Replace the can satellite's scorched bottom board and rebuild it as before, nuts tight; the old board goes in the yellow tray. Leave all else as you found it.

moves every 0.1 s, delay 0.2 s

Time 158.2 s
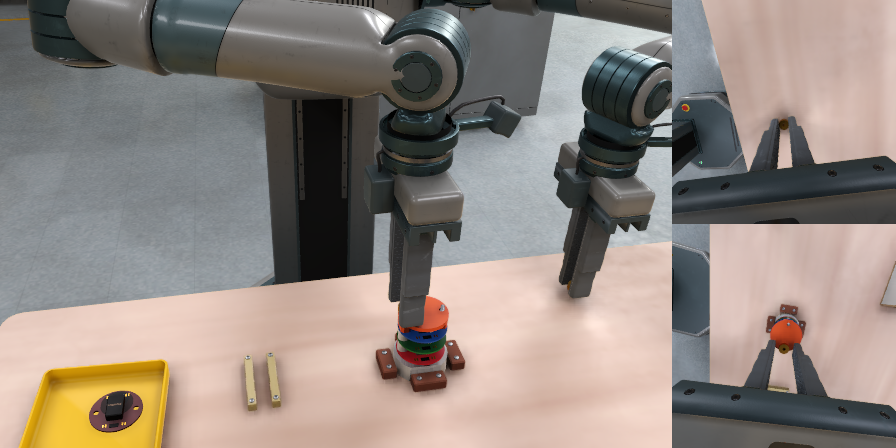C533 R520615383500600500519500402029e440544414 L577631414500600501518501402016e643561467

R493466501500497500500 L485440493500476500500
R484465502500493500500 L477449488500462500500e481472479
R473471502500489500500 L470463484500451499500
R458481502500483500500 L466478481500444499500
R446490502500477500500 L463489479500440500500
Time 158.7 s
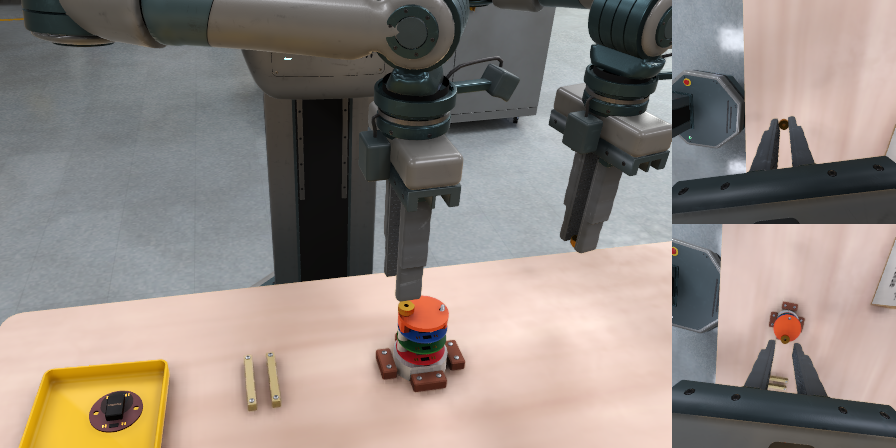C533 R517605383500600500523500403029e439540415 L573612411499600501544501410016e640552464

R437495502500473500500 L463495479500438500500
R432498503500471500500 L463498479499437500500
R431499504501470500500 L463498479499436500500e469491473
R431499504501471500500 L463499479499436500500
R437499503500473500500 L463499479499436500500
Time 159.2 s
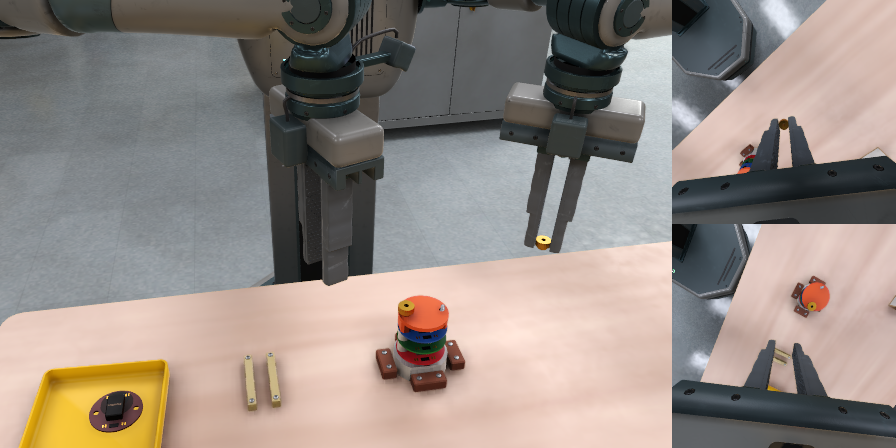C533 R496602383500600500552499415029e420538417 L559608403499600501595501470016e629547453

R445500503500476500500 L463499479500436500500
R458500503500481501500 L463499478500436500500
R471500502500487501500 L464499479500436500500
R483499502 L464499479499437500500
L464499479499437500500
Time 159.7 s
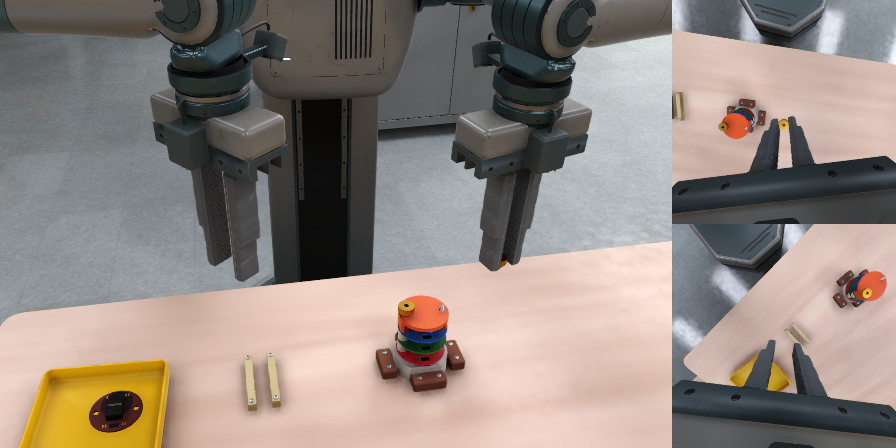C533 R474602384501600500577500437029e399541422 L545608394499600500585501552016e617544443

L466499481499441500500
R499499501 L470499483499448500500e466492484
L478499487499459500500e474495488
L485499491500471500500e481496492
L491499496500483500500
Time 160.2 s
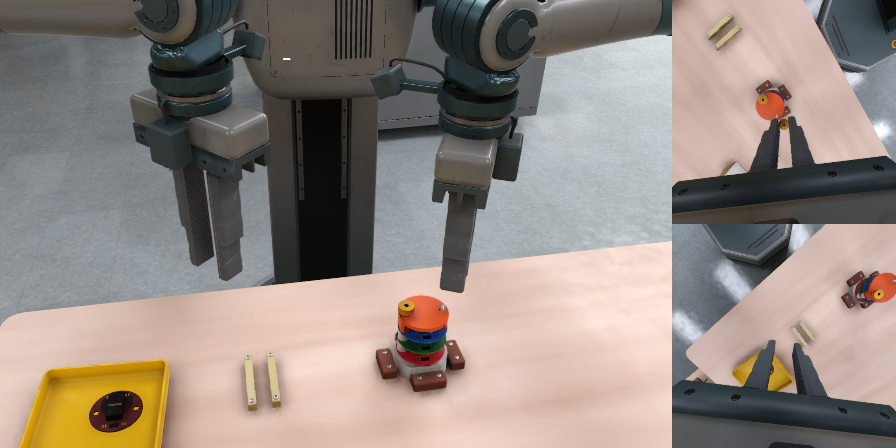C533 R471602384500600500580500440029e396541423 L532608386500600499523501597016e603541435

hold
L498499500
hold
hold
hold
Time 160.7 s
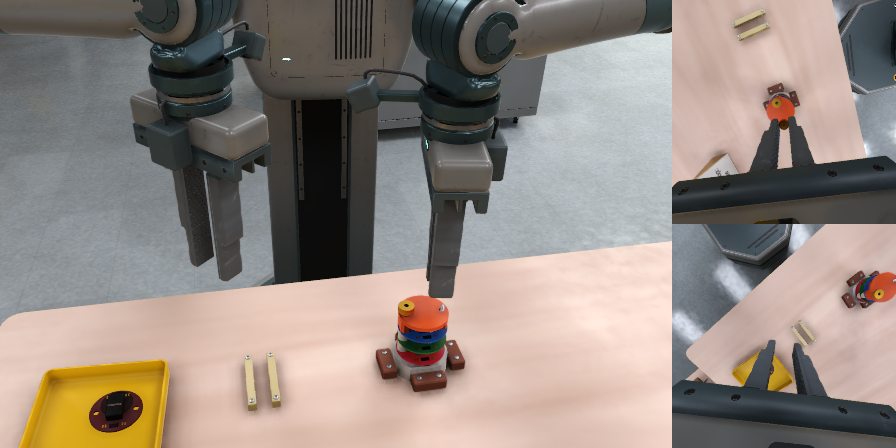C533 R471602384500600500580500440029e396541423 L528608384500600499503501600016e598540433

hold
L501499501
R501499501 L502499502
hold
hold
L501499501
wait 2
L502503501
L504507500
L504510500
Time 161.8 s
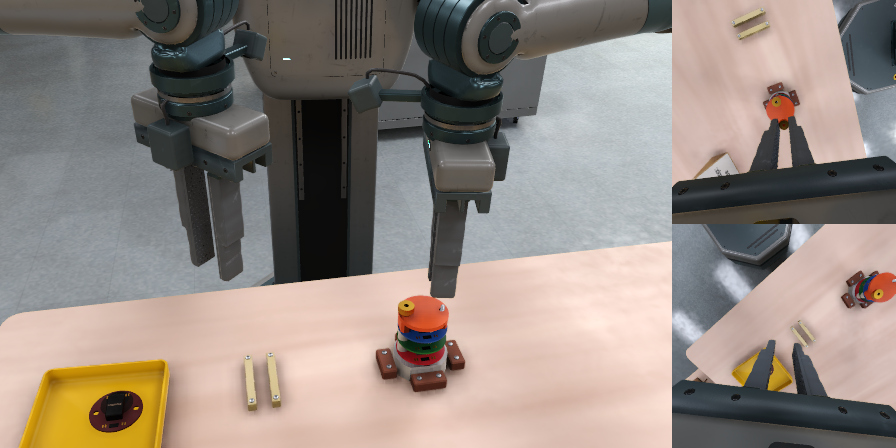C533 R471602384500600500580500440029e396541423 L529608384500600499503501600016e599540433

L503511500
L502508501
L501504501
hold
hold
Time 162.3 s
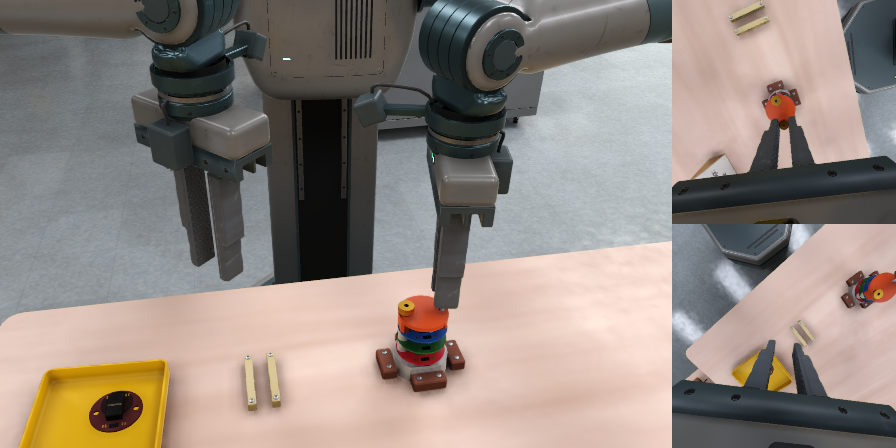C533 R471602384500600500580500440029e396541423 L530612384500600499503501600016e600542433

hold
L500500501
L500502501
L500503501
L500505501
L500505501
L500505501
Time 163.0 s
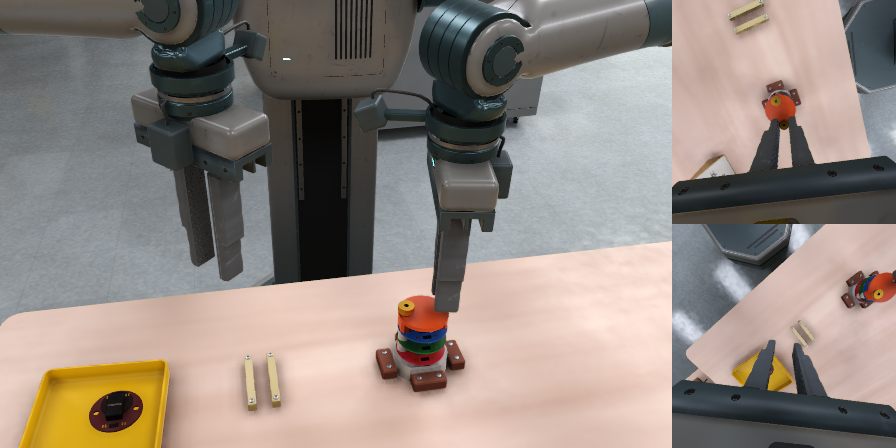C533 R471602384500600500580500440029e396541423 L530613384500600499503501600016e600543433

L500504501
L500499501
hold
hold
hold
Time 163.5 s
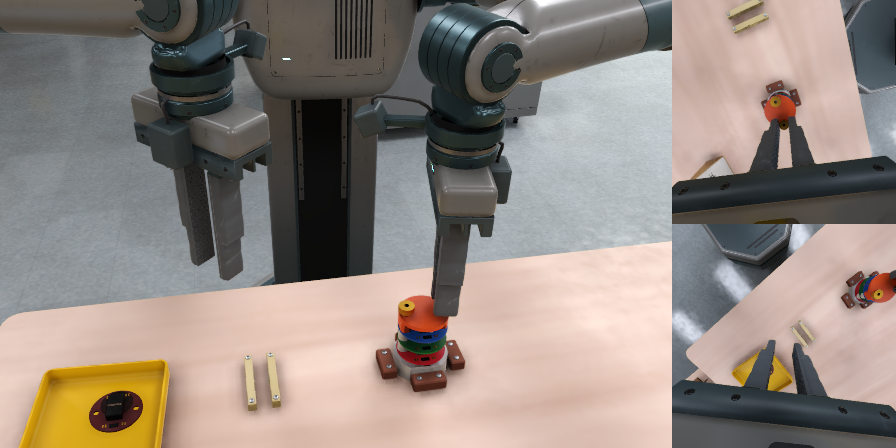C533 R471602384500600500580500440029e396541423 L530614384500600499503501600016e600543433

hold
hold
L500499501500521500500
L500499501500543501500
L500499501500562501500
L500499501500569501500
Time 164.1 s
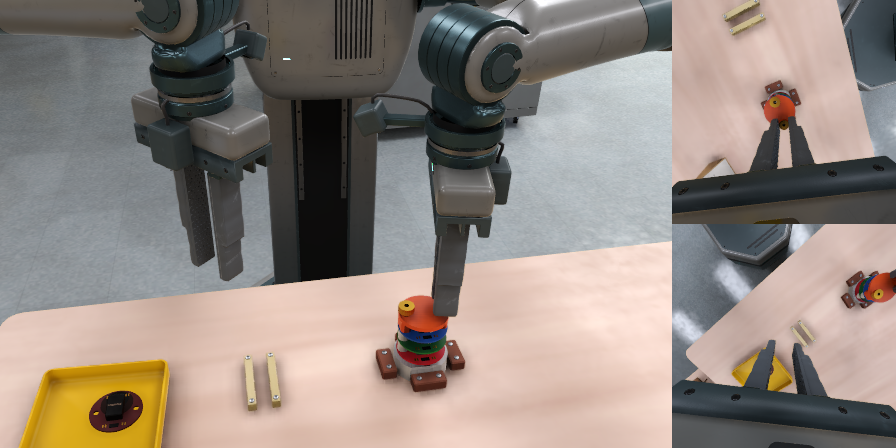C533 R471602384500600500580500440029e396541423 L530614384500600499512501599016e600543433

L499499501500571500500
L499499501500572500500
L499499502500573500500
L500499502500573501500
L500499502500573501500
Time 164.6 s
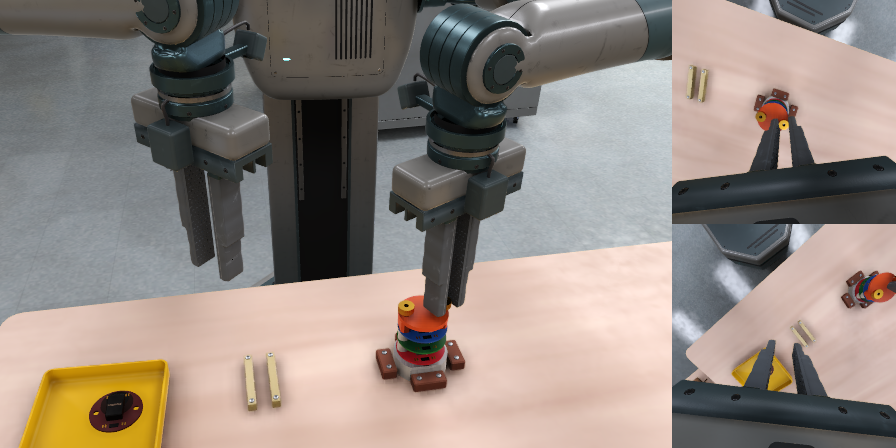C533 R471602384500600500580500440029e396541423 L530614384500600500586501551016e600546433

L500499502500573501500e499504499
L500499501500573500500
L500499501500573500500
L500499501500573500500
L500499501500573500500
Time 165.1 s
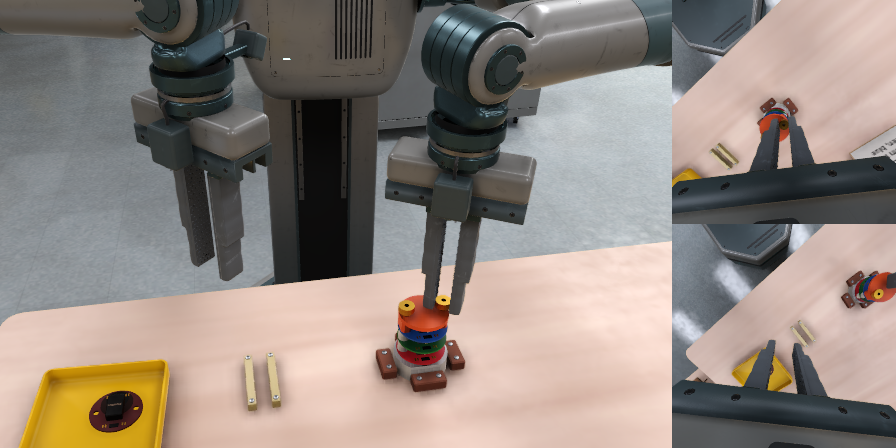C533 R471602384500600500580500440029e396541423 L530614384499600500590501457016e600548433

L500499501500573500500
L500499502500573500500
L501499502500573500500
L501499501501573500500
L501499501501573500500
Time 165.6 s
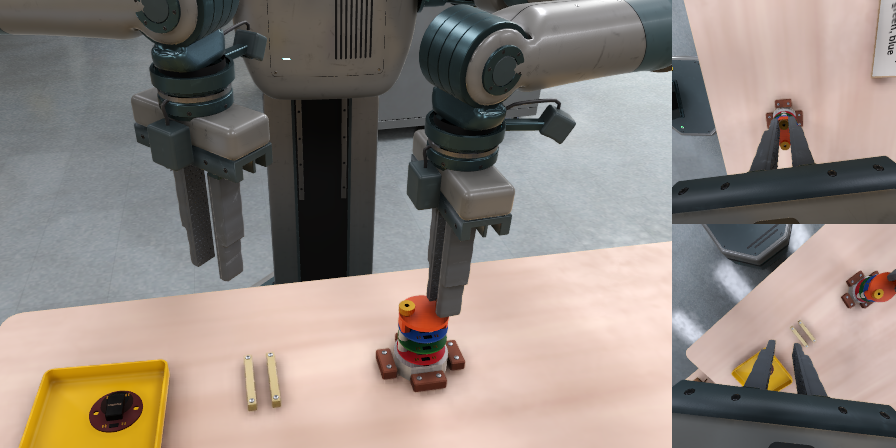C533 R471602384500600500580500440029e396541423 L530614384500600501515501401016e600550432

L500499501500573500500
L500499501500573500500
L500499501500573500500e499501500
L500499501500573500500
L500499501500573500500
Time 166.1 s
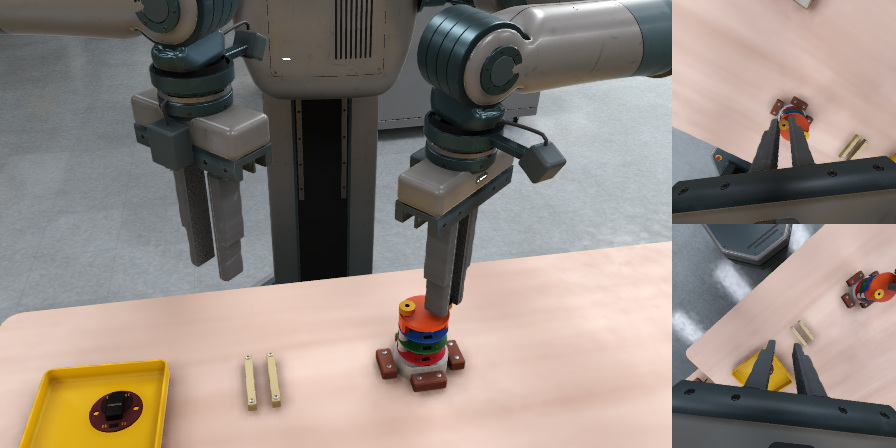C533 R471602384500600500580500440029e396541423 L530614384501600501426501432016e599552432

L500499501500573500500
L500499500500573500500
L500499500500573500500
L500499500500570500500
L500499500499552500500
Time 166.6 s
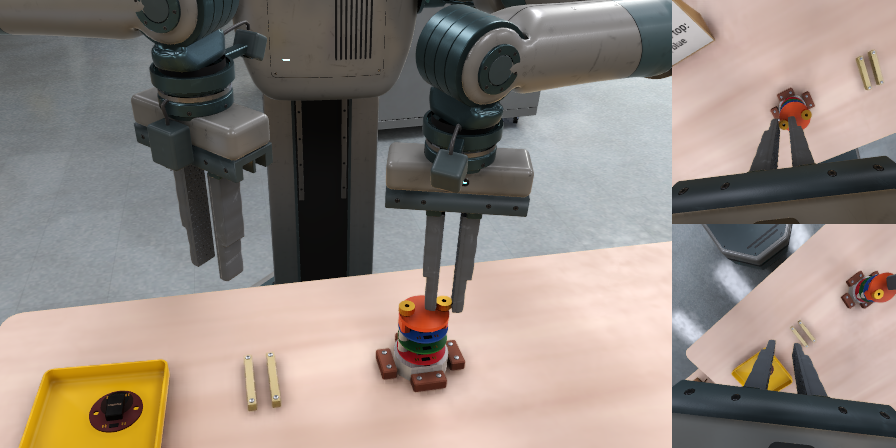C533 R471602384500600500580500440029e396541423 L530614384501600500403501523016e599552432

hold
hold
hold
hold
hold
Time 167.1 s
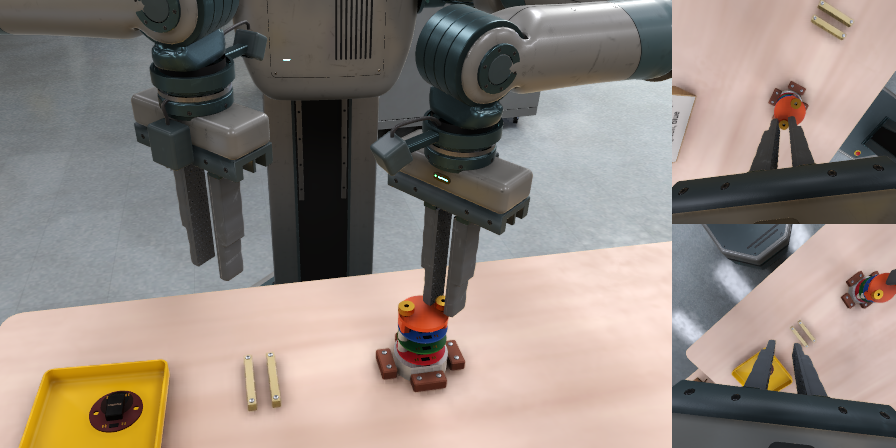C533 R471602384500600500580500440029e396541423 L530614384501600500429501571016e599553432

L500499501499478500510
L500499501499455500500e498497499
L500499501499436500500
L500499501500428500500
L500499501500425500500
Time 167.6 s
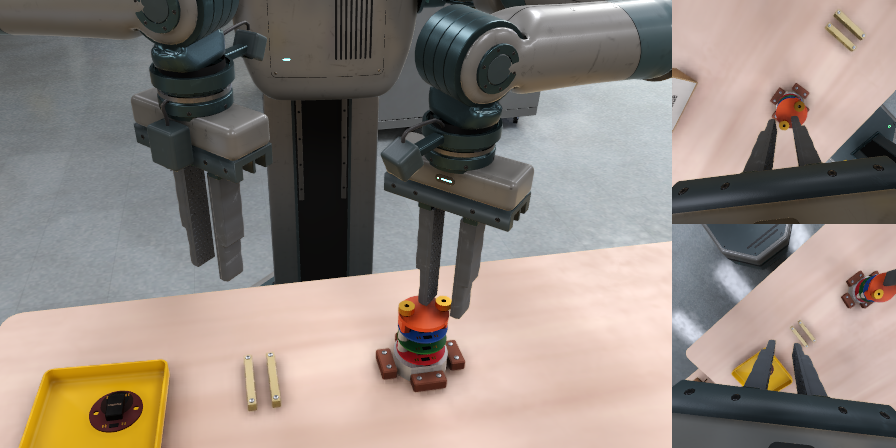C533 R471602384500600500580500440029e396541423 L530614384501600500414501551026e599553432

L500499501500424500500
L500499501500424500500
L500499502499424500500
L500499502499424500500e499496500
L500499502499423500500
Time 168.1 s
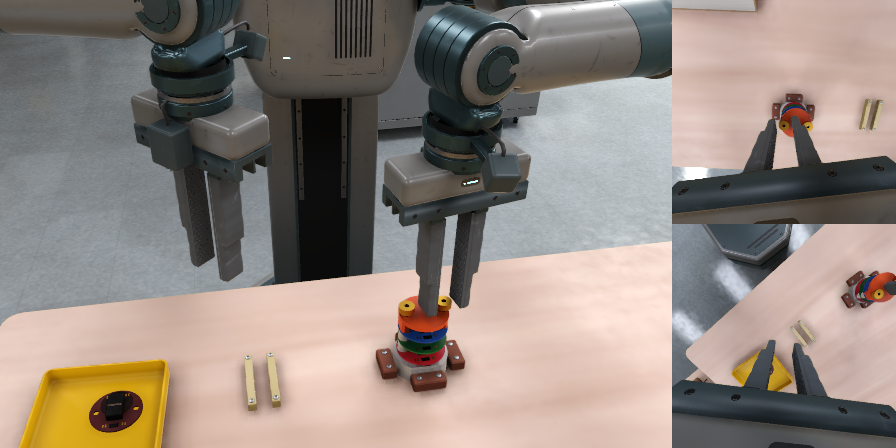C533 R471602384500600500580500440029e396541423 L530614384501600501411501455026e599552432

L500499501500423500500
L500499501500423501500
L500499501500424500500
L501499501500424500500
L500499501500424500500
